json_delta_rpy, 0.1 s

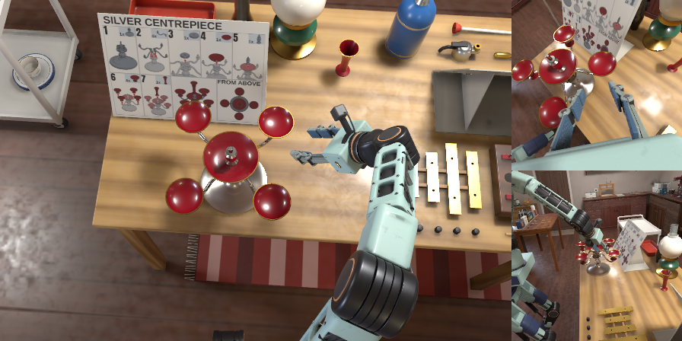R 562 -34 245, 34 51 -79, 84 -54 1, 56. Base. Camera 69 57 1381, 35 2 -94, 7 -100 1

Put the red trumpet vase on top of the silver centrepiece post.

{"arm": {"position": {"x": 17.9, "y": -7.3, "z": -1.4}, "rotation": {"roll": -0.7, "pitch": -0.1, "yaw": -4.5}}}
